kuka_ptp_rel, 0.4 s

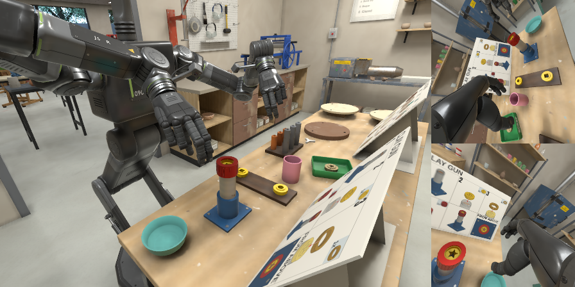R joints 122 42 -120 132 51 -84 120, 455 -177 1036, 26 1 -96, 88 -40 24, 66, tips 15 6 124, 24 87 125, 6 87 125, -10 40 66, -22 39 59. L joints 47 47 -25 120 69 -87 -19, 454 212 1023, 26 14 -96, -48 88 0, 58, tips 15 -10 124, 24 -83 125, 6 -83 125, -10 -40 66, -22 -39 60. Torso joints 302. Base. Camera 739 -473 1247, -56 71 -42, 80 60 -4

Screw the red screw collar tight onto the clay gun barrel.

R: PTP_REL {A1 0.56, A2 3.83, A3 -1.17, A4 2.10, A5 -3.81, A6 1.98, A7 -2.64}
R: GRIP(66.1)
L: PTP_REL {A1 0.07, A2 -0.01, A3 0.00, A4 0.01, A5 0.03, A6 -0.05, A7 0.03}
L: GRIP(57.9)
